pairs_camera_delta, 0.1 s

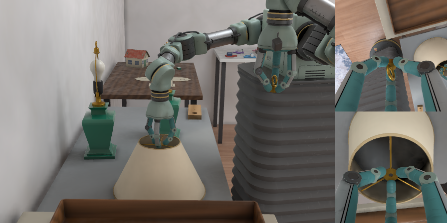R -27 103 1414, -1 95 30, 76 20 -61, 20, tips 0 -19 146, 15 10 146, -15 9 146. L 261 -63 1038, -1 95 30, -97 7 -24, 11, tips 0 13 145, 11 -7 146, -13 -8 146. Base. Camera 1421, 1 -95 -30

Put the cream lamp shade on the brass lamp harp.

R: position x=+0 y=+1 z=+1 grip=-20 thumb thumb_x=+0 thumb_y=+13 thumb_z=-6 index index_x=-15 index_y=-10 index_z=-8 middle middle_x=+18 middle_y=-10 middle_z=-10 | L: position x=+0 y=+0 z=+0 rotation rx=-0.1 ry=+0.0 rz=+0.0 grip=-11 thumb thumb_x=-1 thumb_y=-12 thumb_z=-6 index index_x=-17 index_y=+7 index_z=-9 middle middle_x=+19 middle_y=+11 middle_z=-13 | base forward=+0 left=+0 turn_left=+0.0
